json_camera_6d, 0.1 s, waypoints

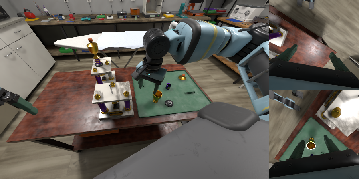R 63 -5 432, 0 65 76, -86 -39 33, 65. L -387 90 277, 0 65 76, -90 33 -28, 110. Base. Head -26 49. Camera 515, 0 -65 -76
{"right": {"position": [0.063, -0.005, 0.432], "rotation": [-0.508, 0.652, -0.563, -0.861, -0.387, 0.329], "gripper": 0.065}, "left": {"position": [-0.387, 0.090, 0.277], "rotation": [0.436, 0.682, -0.587, -0.900, 0.331, -0.285], "gripper": 0.110}, "base": [0.000, 0.000, 0.000], "head": [-0.451, 0.859]}

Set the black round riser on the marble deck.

{"right": {"position": [0.091, -0.003, 0.436], "rotation": [-0.375, 0.701, -0.606, -0.927, -0.286, 0.242], "gripper": 0.065}, "left": {"position": [-0.387, 0.091, 0.277], "rotation": [0.436, 0.681, -0.588, -0.900, 0.331, -0.285], "gripper": 0.110}, "base": [0.000, 0.000, 0.001], "head": [-0.441, 0.858]}
